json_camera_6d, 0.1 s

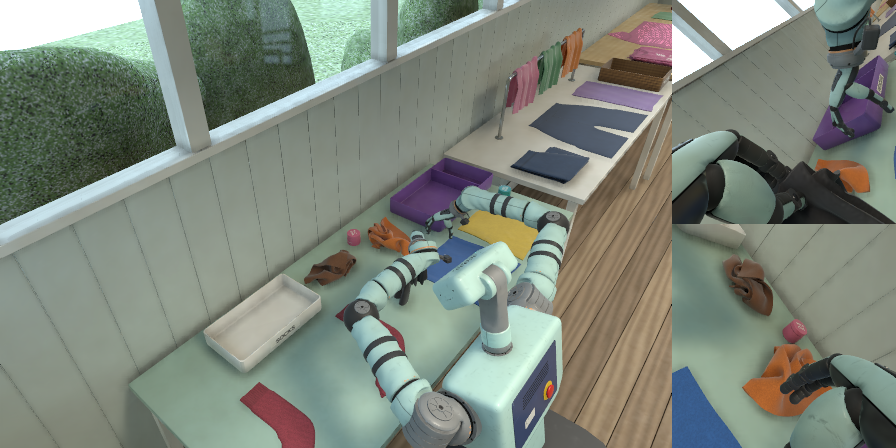R 381 35 1824, 4 80 59, -90 -23 38, 70, tips 12 -2 104, 18 81 105, 3 81 105. L 260 80 1610, 2 46 89, 8 88 -46, 0, tips 17 -37 103, 19 -50 106, 7 -44 104. Base. Camera 1267, -5 -80 -59
{"right": {"position": [0.381, 0.035, 1.824], "rotation": [-0.440, 0.548, -0.712, -0.897, -0.230, 0.377], "gripper": 0.070, "thumb": [0.012, -0.002, 0.104], "index": [0.018, 0.081, 0.105], "middle": [0.003, 0.081, 0.105]}, "left": {"position": [0.260, 0.080, 1.610], "rotation": [0.997, -0.078, 0.021, 0.079, 0.885, -0.460], "gripper": 0.000, "thumb": [0.017, -0.037, 0.103], "index": [0.019, -0.050, 0.106], "middle": [0.007, -0.044, 0.104]}, "base": [0.000, 0.000, 0.000]}

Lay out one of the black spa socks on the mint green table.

{"right": {"position": [0.381, 0.035, 1.823], "rotation": [-0.440, 0.549, -0.711, -0.897, -0.230, 0.377], "gripper": 0.070, "thumb": [0.012, -0.002, 0.105], "index": [0.018, 0.081, 0.105], "middle": [0.003, 0.081, 0.105]}, "left": {"position": [0.262, 0.109, 1.598], "rotation": [0.996, -0.079, 0.032, 0.085, 0.876, -0.475], "gripper": 0.000, "thumb": [0.019, -0.071, 0.079], "index": [0.015, -0.020, 0.089], "middle": [0.004, -0.033, 0.097]}, "base": [0.000, 0.000, 0.000]}
